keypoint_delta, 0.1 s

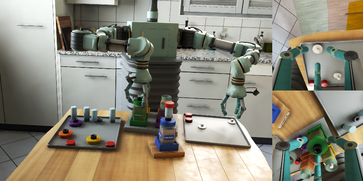R 31 385 1158, -1 100 0, -40 0 92, 65, tips 0 -40 146, 36 20 146, -35 20 146. L 499 466 1251, 0 100 0, 33 0 -94, 58, tips 0 37 146, 32 -19 147, -32 -18 146. Base. Camera 525, 1 28 96, 100 -4 0

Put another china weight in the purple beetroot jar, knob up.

R500499501549500542451500454t500500500i501500500m501500500 L500500500499499504502499496t500500500i500500500m500501500 B500500500
